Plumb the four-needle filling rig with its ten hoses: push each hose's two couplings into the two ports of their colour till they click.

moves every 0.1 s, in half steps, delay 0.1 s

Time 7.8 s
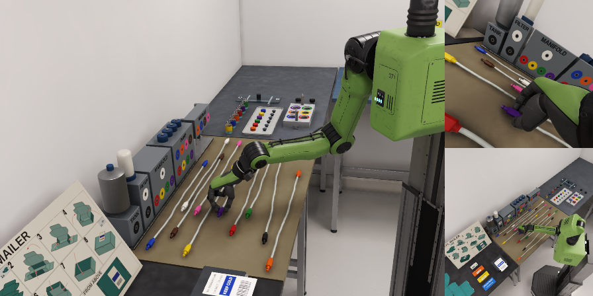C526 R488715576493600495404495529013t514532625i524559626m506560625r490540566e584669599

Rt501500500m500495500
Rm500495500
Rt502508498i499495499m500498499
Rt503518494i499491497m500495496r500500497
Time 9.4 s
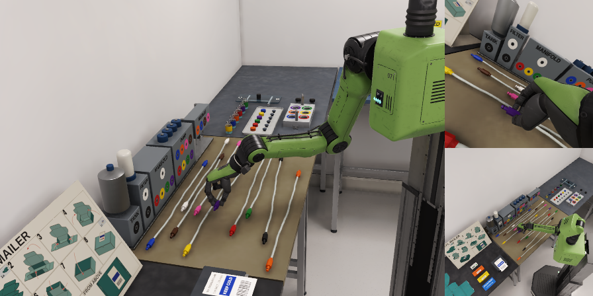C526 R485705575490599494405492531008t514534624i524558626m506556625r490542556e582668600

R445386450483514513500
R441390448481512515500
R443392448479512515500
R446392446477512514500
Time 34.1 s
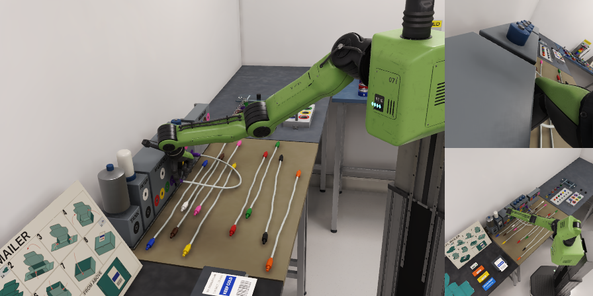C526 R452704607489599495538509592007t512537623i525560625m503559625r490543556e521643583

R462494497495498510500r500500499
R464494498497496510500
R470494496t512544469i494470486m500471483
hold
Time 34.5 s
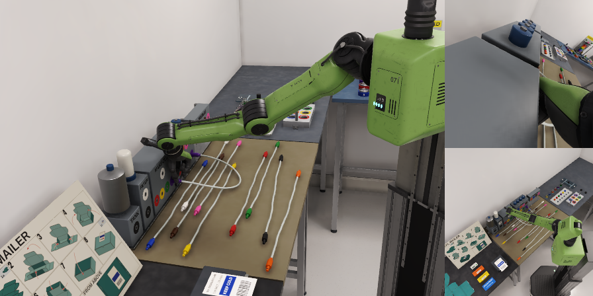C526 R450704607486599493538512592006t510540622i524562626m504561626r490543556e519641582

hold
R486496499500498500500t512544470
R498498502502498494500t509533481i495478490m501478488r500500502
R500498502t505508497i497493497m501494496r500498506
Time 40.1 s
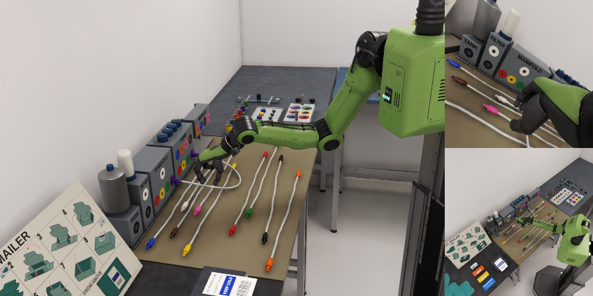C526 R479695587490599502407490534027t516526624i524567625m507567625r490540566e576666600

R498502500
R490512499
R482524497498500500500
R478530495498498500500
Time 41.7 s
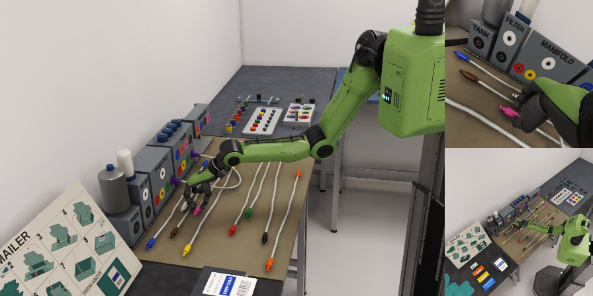C526 R469714580493600495405495531012t516536622i523563624m506562623r490540564e569667590

Rt500502500i500498500m500498500r500500498
R500504502500500500500t500505499i500496499m500497499r500500497
Rt500506499i499495499m500497499r500500497
Rt501507498m500496499r500501498
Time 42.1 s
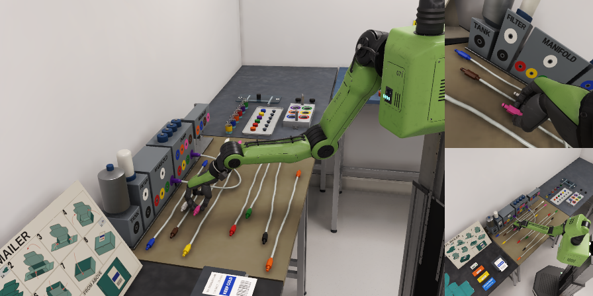C526 R469715580493600495405495531011t516536622i523562625m506561624r490541562e569667589

Rt501508498i499495499r500501498
R500506502t501510497i500494498m500495499r500501498
Rt501511496i499493498m500495498
Rt501513496i499492498m500494498r500500498
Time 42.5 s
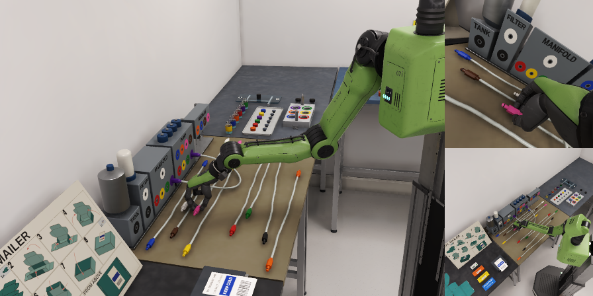C526 R469715580493600495405494531009t515536623i523562625m506559624r490542560e569667589

Rt501514496
R500500500t502515495i499491497m499493497r500501499
R505474488502496500500t502516494i499490497m499492497r500501499
R510448467502492500500t502518493i499489496m499491496
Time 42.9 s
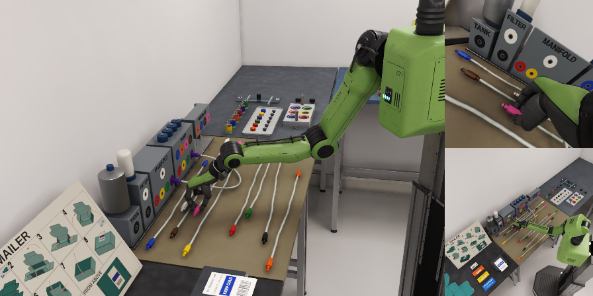C526 R470715580493600495405495531008t515537623i523561625m506559624r490542558e569667589

R525452430502482498500
R537476398500470498500t502520492i498488496m500490496r500500499
R542494385498466498500
R540500390498468498500
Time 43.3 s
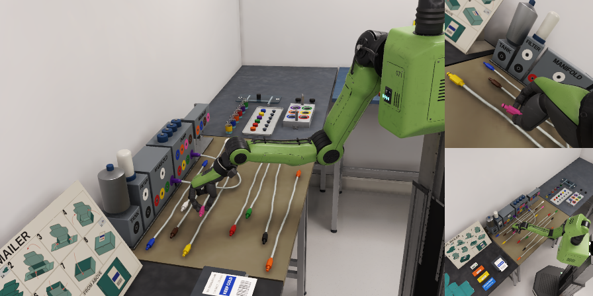C526 R475707564494600495401495515008t515537623i524561625m506559624r490543557e572669584

R530514416498476498500
R520526445498484500500
R512536473498492500500
R505538488
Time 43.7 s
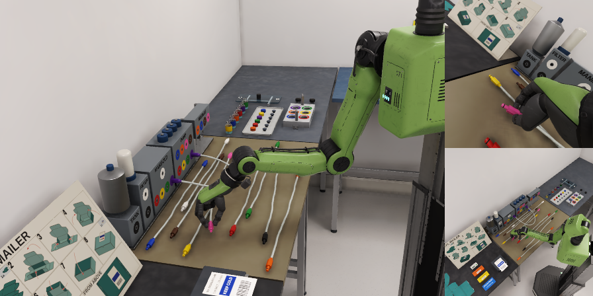C526 R481711548496600493400496499008t515537623i524560625m506559625r490543557e577672573

R502526498
hold
R500500500
hold
hold
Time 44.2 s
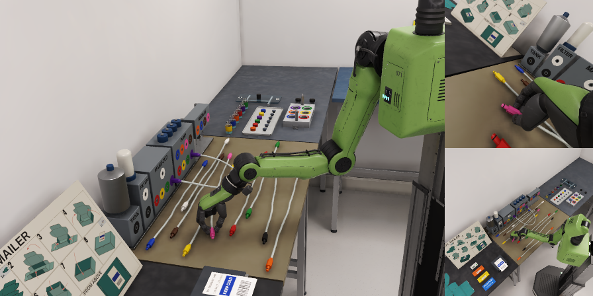C526 R481715548496600492400496499008t515537623i524560625m506559625r490543557e578672572

hold
Rt502519493i498490497m499491496
Rt501507497i499496498m500498498r500499503
Rt500494501i500504500m500506501r500499505
Rt500490501i500506500m500508501r500499505
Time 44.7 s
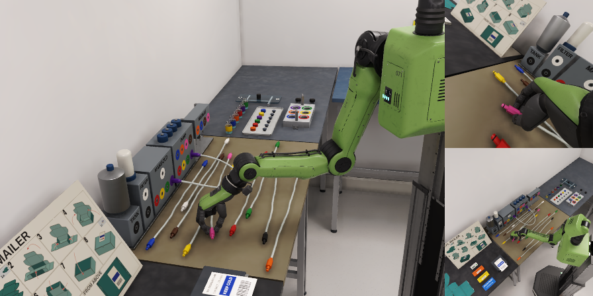C526 R481715548496600492400496499009t515536623i524561625m506559624r490542558e578672572

Rt500489501i500506500m500508501r500499506
Rt500494501m500504500r500499505
Ri500501500
hold
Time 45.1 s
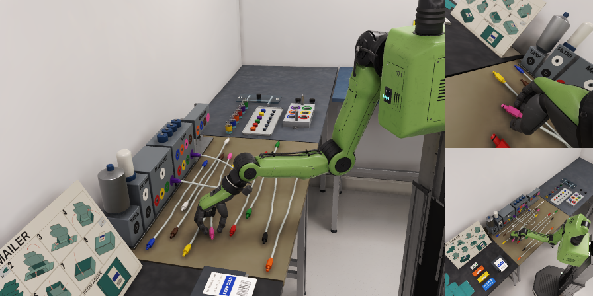C526 R481715548496600492400496499026t515526624i524568625m506568625r490540566e578672572

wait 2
R500488498
R498466500
R491450511502504502500
R484446535502510500500
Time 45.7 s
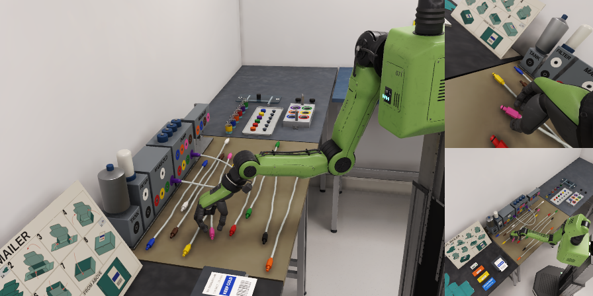C526 R481712548496600492400496499027t515526625i524567625m506568625r490540566e578672572

R474458562504518500500
R462482590504524500500
R457500605506528502500
R454500611506528502500
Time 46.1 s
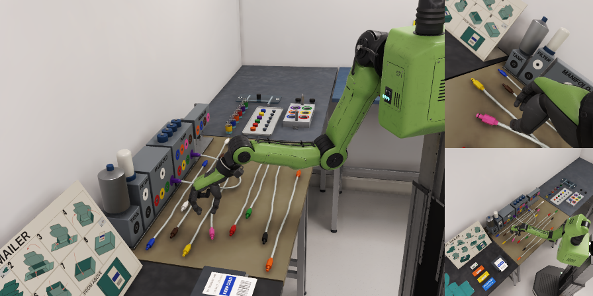C526 R476704560495600495401496511027t515526625i524567625m506568625r490540566e573670580

R458494611504528504500
R465488608504528504500
R474486592504524504500
R481488567502516504500
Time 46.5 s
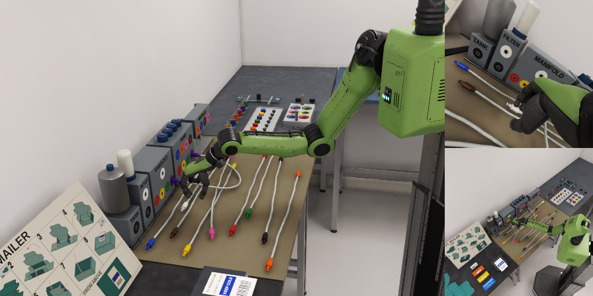C526 R467703583492600499405493531027t515526625i524567625m506568625r490540566e566665591

R489492541502510504500
hold
hold
hold
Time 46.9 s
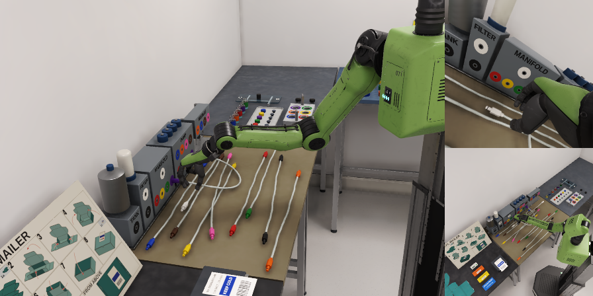C526 R464701593490599501408490539027t515526625i524567625m506568625r490540566e565662596

hold
hold
R500500502
hold
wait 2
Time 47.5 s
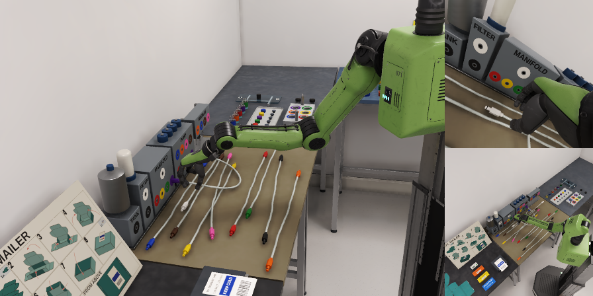C526 R464701593490599502408490539027t515526625i524567625m506568625r490540566e565662596

R487522489498498498500t500503499
R473544478494496498500t500509498i500497499m500497499r500500499
R472552474494496498500t500503500i500498500m500497500r500499500
R477548478496496500500t500504499m500498499r500500499
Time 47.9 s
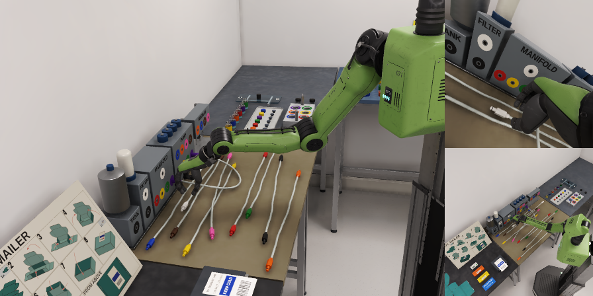C526 R461707590491600499408492537020t515531623i524566625m506566625r490540566e562662593

R485542489496496500500t501512497i499494499m500494498r500500498
R494534498t500499500i500501500m500499500r500501500
R498518502t500503500i500499500m500498500r500500499
Rt500499500r500500498
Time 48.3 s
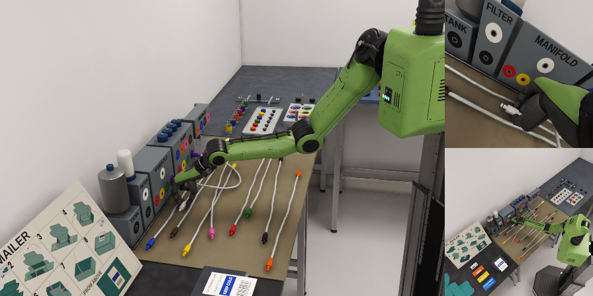C526 R458715588492600497407493535013t515535623i523564625m506563624r490541565e558661589

R500506500t500503500i500497500m500498500r500500497
Rt500499501m500498501r500500502
Rt500495501i500502500m500497501
Rt500496501i500501500m500501500
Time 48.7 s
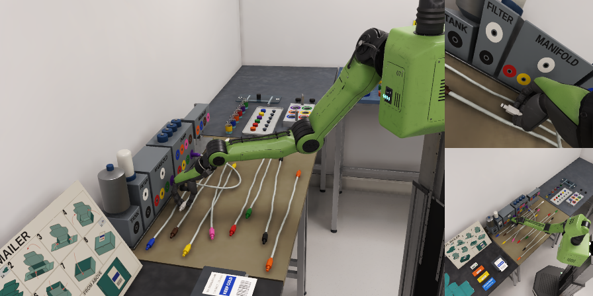C526 R458715588491600496407493535011t515536623i523563625m506561625r490540564e558661589

Rt501505499i500496500m500498499r500500499
Rt502515496i499491498m500494497r500500497
Rt503521492i498489496m499490495
Rt503521492i498489496m499490496r500500497
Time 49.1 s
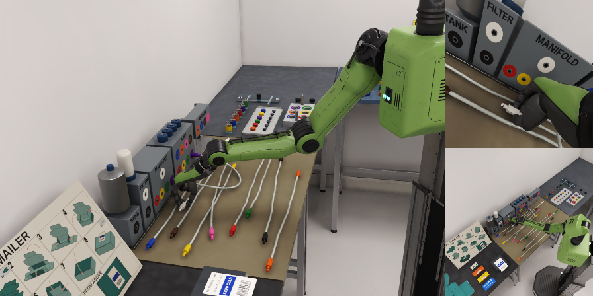C526 R458715588491600496407493535009t515537623i523562625m506560624r490540563e558661588

Rr500500497
hold
Rr500501497
Ri499488497m500490496
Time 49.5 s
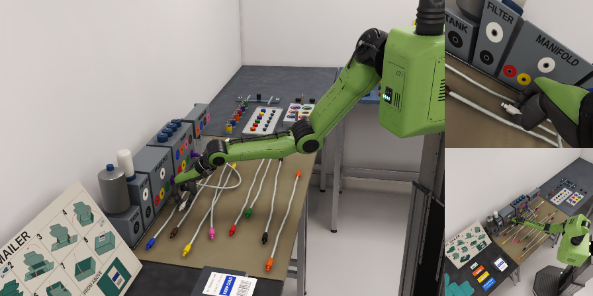C526 R458715588491600496407493535008t515538623i523562625m506560624r490540560e558661588

R504502502
R516482495i499488496r500501498
R525462482500498500500
R516460445500490498500t503521491i498487495m499489495r500501498
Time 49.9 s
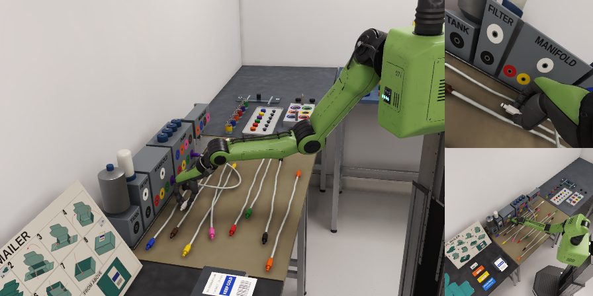C526 R460713587492600497407493535008t515538623i524561625m507560625r490542557e560662589

R498474406498480496500
R478490382496474496500
R466502375496470496500
R464502375498468498500
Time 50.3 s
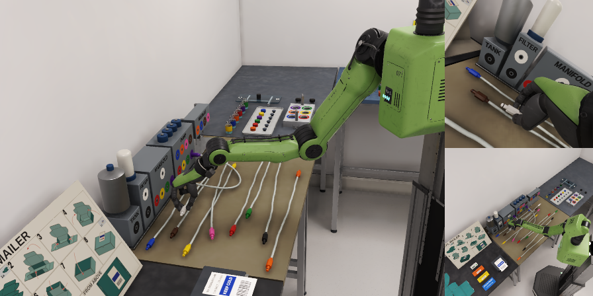C526 R459708567495600494402496521008t515538623i524561625m506559625r490543556e559663581

R470496376498468500500
R476492378498470500500
R482494384498472502500
R486506411498478502500
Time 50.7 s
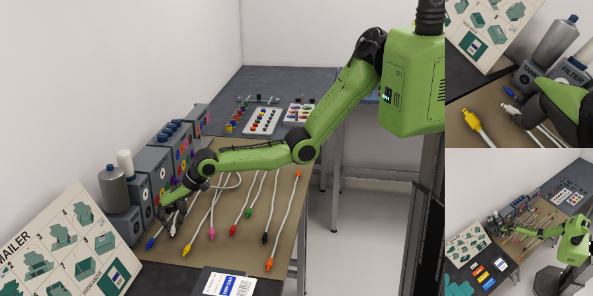C526 R452708541497600492400497498008t515537623i524561625m506559625r490543556e550658565

R492520441500486502500
R496532474
R499536492
R500524498500500500500
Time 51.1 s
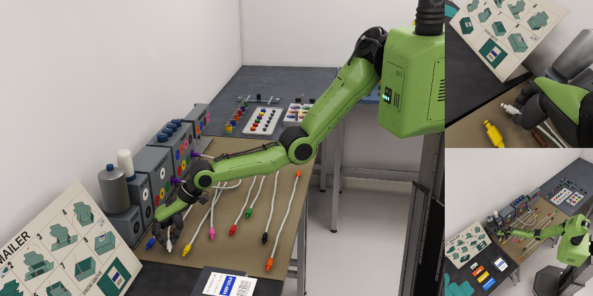C526 R451713531497600491401496489008t515537623i524561625m506559625r490543556e546653558

hold
hold
hold
Ri498488496
Rt502514495i498492497m499494497r500500502
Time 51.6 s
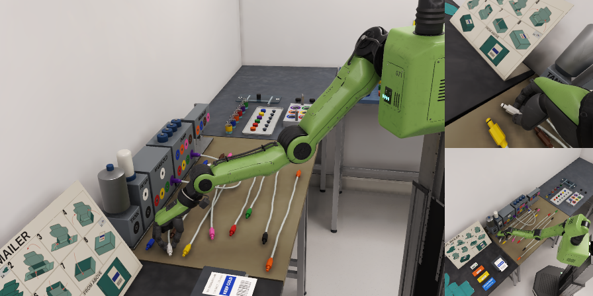C526 R451715531497600491401496489008t515537623i524561625m506559625r490543556e546652557

Rt501500499i499500499m500502499r500498506
Rt500490501i500505500m500507500r500497507
Rt500489501i500506500m500508501r500498507
Rt500490501m500506501r500500505
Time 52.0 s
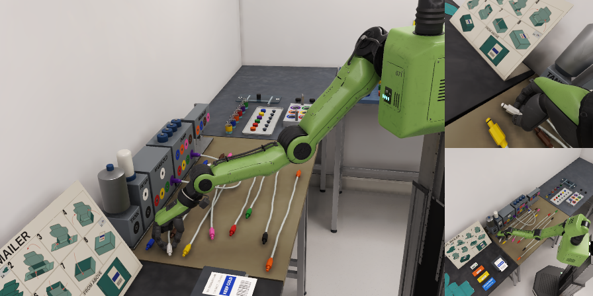C526 R451715531497600491401496489013t515534623i523563625m506562624r490540561e546653557

Rt500496500i500502500
Rt500499500
Rm500499500
hold
R500496500
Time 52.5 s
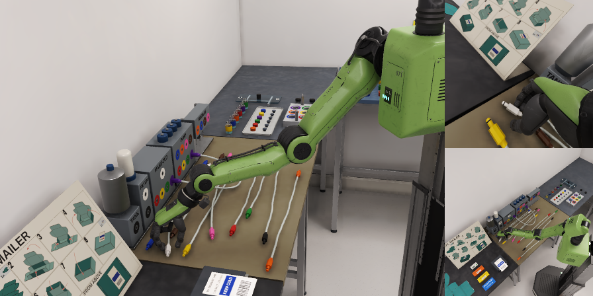C526 R451715531497600491401496489027t515526624i524568625m506568625r490540566e546653557

R500472500
R503448508500502500500
R519446539498512498500
R539462573498522494500
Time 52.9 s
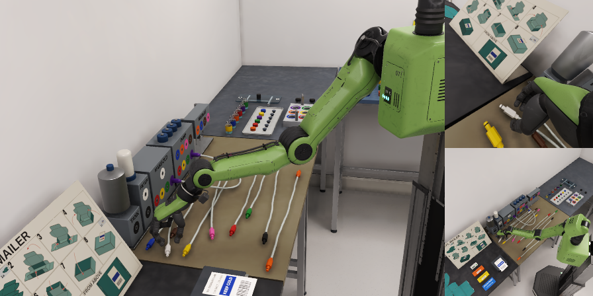C526 R451709531497600491401496490027t515526624i524568625m506567625r490540566e547654558

R557484598499528492500
R569496609500532494500
R581500610500532494500
R587494606502532494500
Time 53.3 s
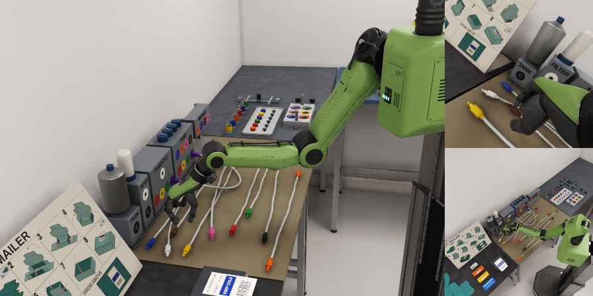C526 R462704550499600491400500509027t515526624i524568625m506567625r490540566e558663570

R591494602502532496500
R591498602504534496500
R591502604504534498500
R591504604506534500500
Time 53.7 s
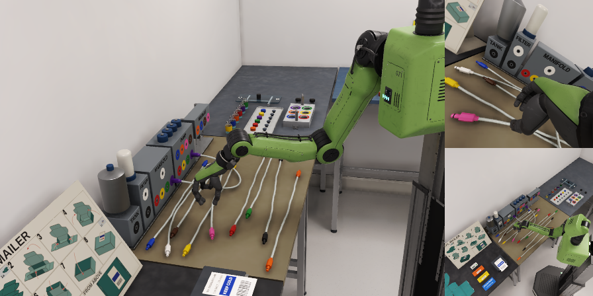C526 R481703572500600493405502532027t515526624i524568625m506567625r490540566e574669588

R589506606506534500500
R587506606508534503500
R583506608508532505500
R581502610508532507500
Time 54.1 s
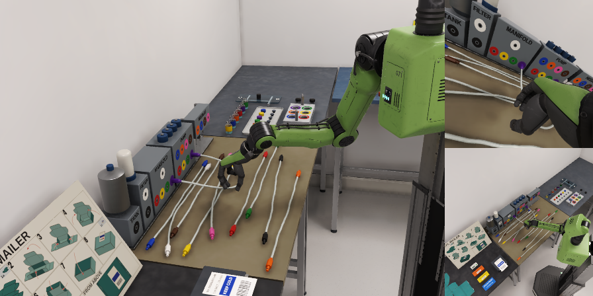C526 R500704594497600497416499555027t515526624i524568625m506567625r490540566e591665610

R579494606507530511500
R578488595505526512500
R569486573503520510500
R553486546501514508500
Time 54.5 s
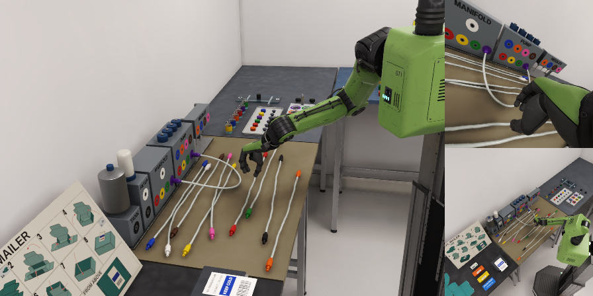C526 R517703617490599503430490571027t515526624i524568625m506567625r490540566e604646635

R531490522500508504500
hold
hold
hold
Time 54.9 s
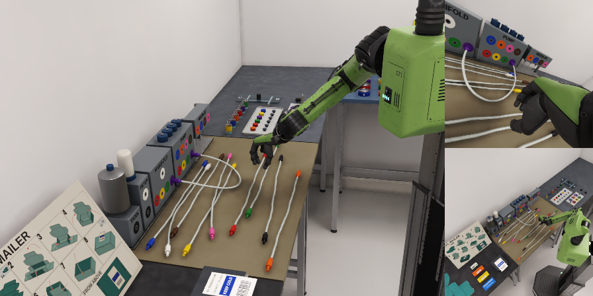C526 R524701623486599504435488575027t515526624i524568625m506567625r490540566e605633644

B500500501
B499500507
B497500520
B495500534
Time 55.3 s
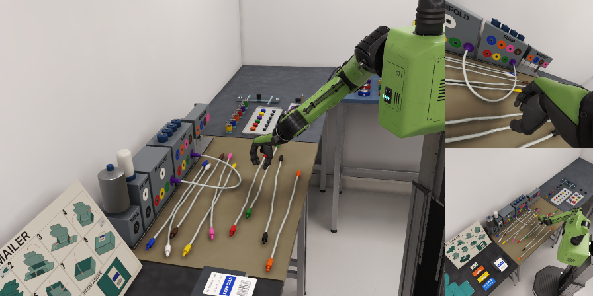C526 R523701622486599504435488575027t515526624i524568625m506567625r490540566e604633644

R498500498 B493500547
B491500557
B490499565
R500500498 B490499570
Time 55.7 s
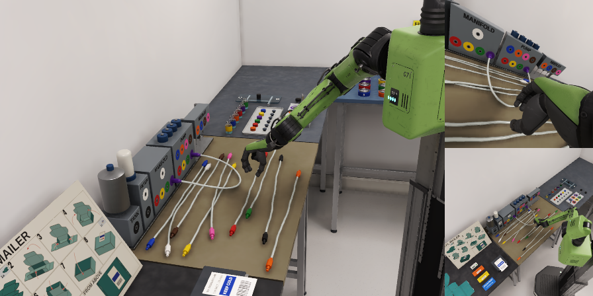C526 R515701608486599502425488565027t515526624i524568625m506567625r490540566e592634640

B489499574
B489499574
B490499571
B491499566
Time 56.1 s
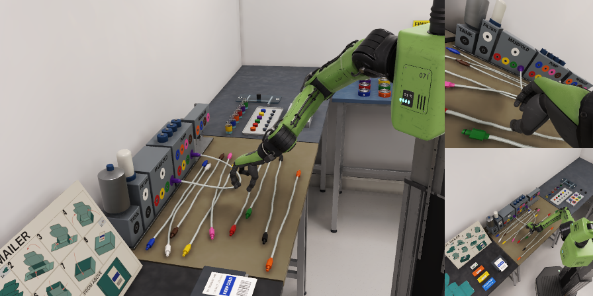C526 R506701583486599499413488548027t515526624i524568625m506567625r490540566e575634631

B492499559
B493499549
B495500536
R502500502 B497500523
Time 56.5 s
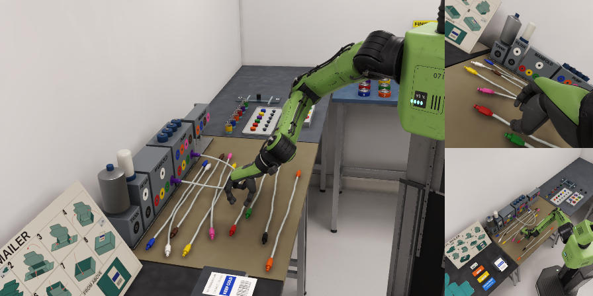C526 R503701561486599497406488532027t515526624i524568625m506567625r490540566e562634621

hold
R500500502
hold
hold
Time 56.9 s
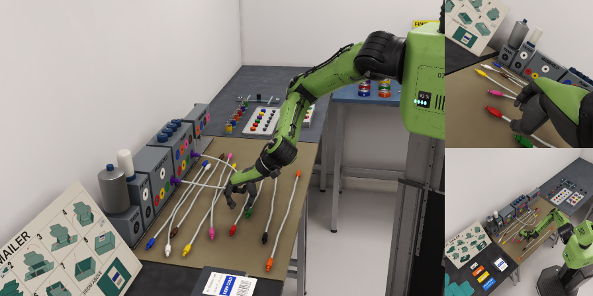C526 R503701557486599496405488528027t515526624i524568625m506567625r490540566e560634618

hold
hold
R498504498
R485522487500500498500t500503500i500499500m500498500
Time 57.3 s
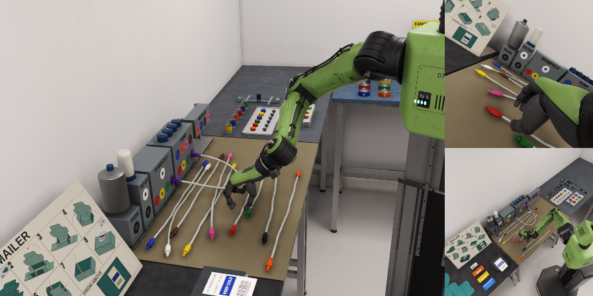C526 R503701557486599496405488528027t515526624i524568625m506567625r490540566e559634618

R474542476500498494500t501511498i500495499m500495498r500500498
R474550470499498492500t500504500i500498500m500498500r500500499
R482546471499498492500t500498501i500500501m500502501r500500501
R491540481498498494500i500502501m500503501r500500501
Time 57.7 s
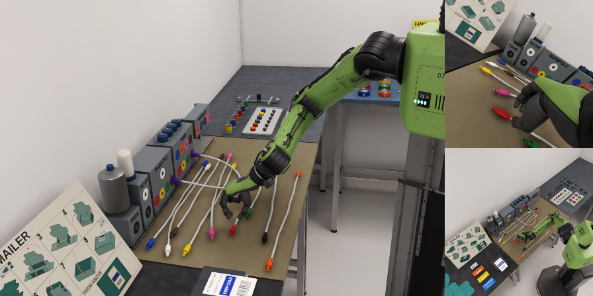C526 R499709553490599496404492527016t516533623i524565625m506563624r490540565e564646611

R494532494498498496500
R498520502t500498500
hold
Rt501504501i500494500m500495500
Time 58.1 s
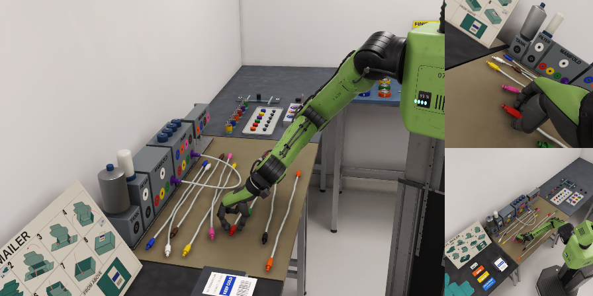C526 R498715550494600494404495526022t514530624i524566626m506566625r490540566e567652606

Rt501502501
Rt501502501i500493500m500495500
Rt501504500i500493499m500495500
Rt501499500i500498499m500495500
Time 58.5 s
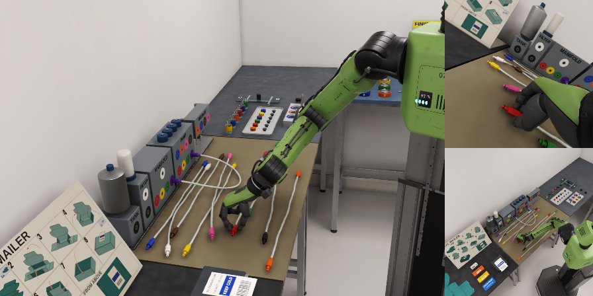C526 R498715549494600494403495526013t514533624i524561626m506561625r490540566e567652606

Rm500495500
Rt502504499i499496499m500498499
Rt503514496i499491498m500496498r500500498
Rt504524492i498488496m500492496r500500497
